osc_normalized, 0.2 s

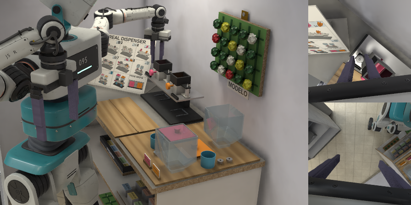R 301 -345 381, 0 0 -100, 0 100 0, 128. L 69 773 197, -1 0 -100, 100 9 -1, 32. Base. Camera 968 -1177 908, -39 83 -40, 90 43 2

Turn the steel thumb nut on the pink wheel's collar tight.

[0.000, 0.000, 0.000, 0.000, 0.000, 0.000, -1.00, 0.003, 0.001, 0.005, -0.001, -0.001, 0.629, 0.50, 0.000, 0.000, 0.000]
